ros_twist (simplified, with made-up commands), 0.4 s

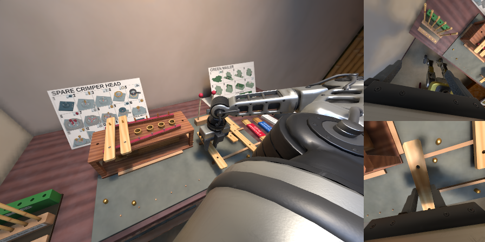R 246 -395 85, 0 0 -100, -43 -90 0, 33. L 371 291 454, 0 0 -100, 0 -100 0, 110. Base. Head -46 40. Camera 99 -61 522, 53 -55 -64, -72 -70 0

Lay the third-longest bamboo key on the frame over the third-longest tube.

right_twist: {linear: {x: 0.070, y: 0.056, z: 0.196}, angular: {x: 0.01, y: 0.00, z: 0.03}}
right_gripper: {position: 0.023}
left_twist: {linear: {x: 0.000, y: 0.000, z: 0.000}, angular: {x: 0.00, y: 0.00, z: 0.00}}
left_gripper: {position: 0.110}
cmd_vel: {linear: {x: 0.000, y: 0.000}, angular: {z: 0.000}}
head: {pan: 0.00, tilt: 0.00}
